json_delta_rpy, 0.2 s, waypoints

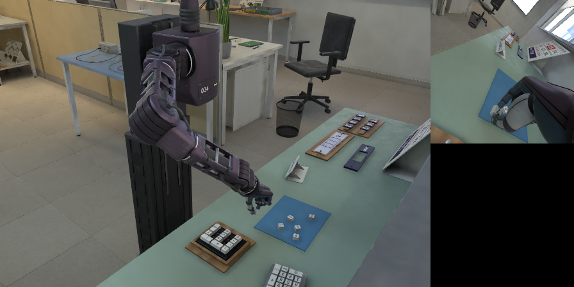R 390 -163 841, 1 3 -100, 23 97 3, 5, tips 13 27 104, 13 52 105, 6 37 59, -8 34 53, -18 33 48. Base. Camera 735 -940 1502, -47 75 -47, 85 53 1

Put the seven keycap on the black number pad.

{"arm": {"position": {"x": -2.4, "y": -7.0, "z": 0.7}, "rotation": {"roll": 0.1, "pitch": 0.1, "yaw": 7.5}, "grip": 0.00, "thumb": {"thumb_x": 0.1, "thumb_y": 3.0, "thumb_z": -0.7}, "index": {"index_x": -0.1, "index_y": -2.6, "index_z": -0.8}, "middle": {"middle_x": -0.1, "middle_y": -0.1, "middle_z": -0.2}, "ring": {"ring_x": 0.0, "ring_y": 0.1, "ring_z": -0.2}, "little": {"little_x": 0.2, "little_y": 0.0, "little_z": 0.5}}}
